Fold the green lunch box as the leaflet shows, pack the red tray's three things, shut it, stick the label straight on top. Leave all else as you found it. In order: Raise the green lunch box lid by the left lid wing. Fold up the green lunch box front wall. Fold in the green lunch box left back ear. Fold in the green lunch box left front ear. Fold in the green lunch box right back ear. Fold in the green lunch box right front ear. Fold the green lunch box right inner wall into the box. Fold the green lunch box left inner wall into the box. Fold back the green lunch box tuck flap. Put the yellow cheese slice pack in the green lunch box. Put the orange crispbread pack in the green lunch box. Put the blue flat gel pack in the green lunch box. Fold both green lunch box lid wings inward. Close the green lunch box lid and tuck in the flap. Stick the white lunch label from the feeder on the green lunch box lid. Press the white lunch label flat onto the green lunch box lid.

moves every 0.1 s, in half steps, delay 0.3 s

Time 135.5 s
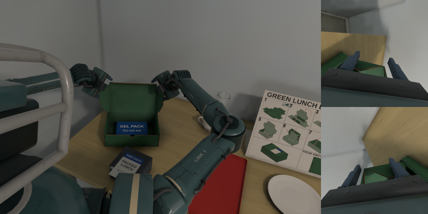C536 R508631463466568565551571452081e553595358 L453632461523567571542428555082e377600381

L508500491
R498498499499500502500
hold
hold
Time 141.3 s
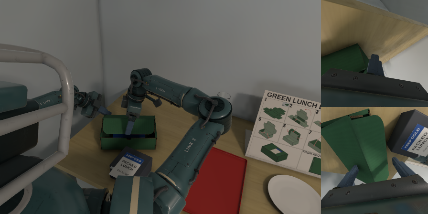C536 R480645417479598498509500400098e543585364 L456665455569568524516453587000e375623380

R499524530
R498522528501500498500
R499520526
R499520523
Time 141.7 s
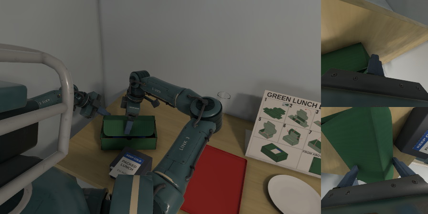C536 R479650424479598497509499400098e538589368 L456665453569569522516456588000e375623380

R499520512
R501520498
R501520488493500500500
R501522481486500500508 L502502501
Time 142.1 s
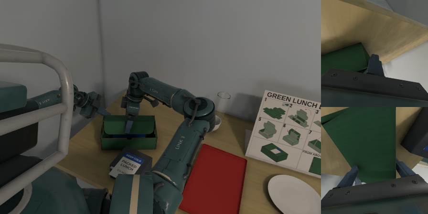C536 R478653428480598498509500400098e536590370 L456665453569569522516456588000e375623380

R503524478482500498500
R502526475482500498510
R502526482
R502524487
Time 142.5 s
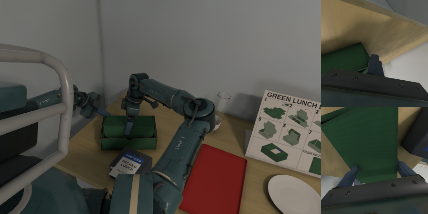C536 R479655426480598496509498400104e536591371 L456665453569569522516456588000e375623380

R501520488
R502518489493500500500
hold
R502516489
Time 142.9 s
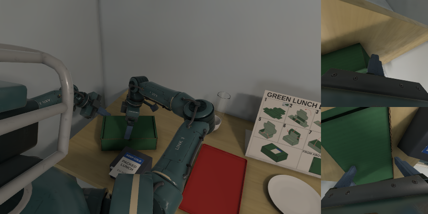C536 R479658425480598493508495400110e536593371 L456666453569569522517456588000e375623380

hold
hold
hold
L501500503
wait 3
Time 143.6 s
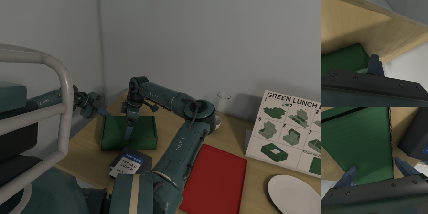C536 R479658425480598494509495400110e536593370 L456666453569569522516456588000e375623380

R508490491e494488501 L504476505498500499520
R519462496491500499460 L508448506500502500540
R541434518494500501460 L525428485503502499540
R561426531498500506460 L540422459504502501539
R565442539505498521500 L552438431507502500500
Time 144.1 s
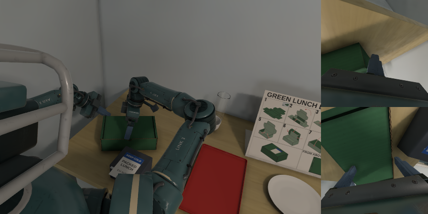C536 R480656424480598491509493401110e537590370 L457662454569569522516456588006e376620380

R561464541515498535500 L559456412510504500500
R554478541521496548460 L562466402513506499500
R548484540523496555460 L558468397514508497513
R538490530520498545460 L545476390514508497500
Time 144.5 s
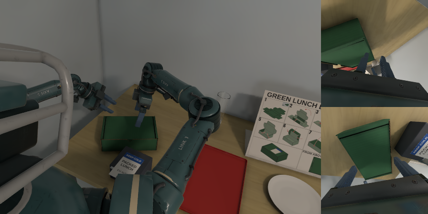C536 R490643430473596491510494401102e539589368 L464648446569568523518453586038e372614381

R527492521515498532460 L530482385517508497500
R512494511508498517460 L519488380518510498500
R503498502502500504460 L510492379520510499500
R498500499500500500460 L508492375521510497500
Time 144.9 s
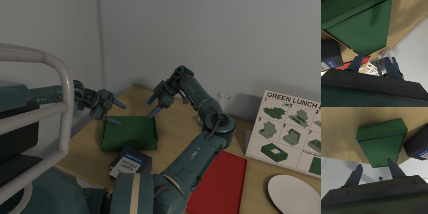C536 R501639438441580504511513401066e549598363 L477641424571565527521443580060e367607380

R500500500500500500461 L507492379519510496500
L504500380518510498500
L498512382518508498500
L482538398511506498500
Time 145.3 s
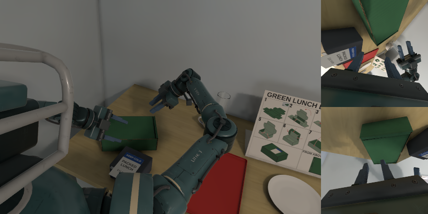C536 R502638439435576506511517402030e550600362 L479638397574559532525431568060e363605379

L472560413e499558494
L475560444
L486548474
L496528492
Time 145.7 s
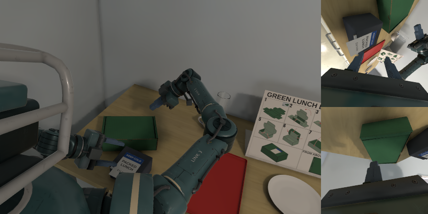C536 R503638439435575506511517402000e550600362 L478642372577553534528423558060e365613379

hold
L500500500
hold
hold
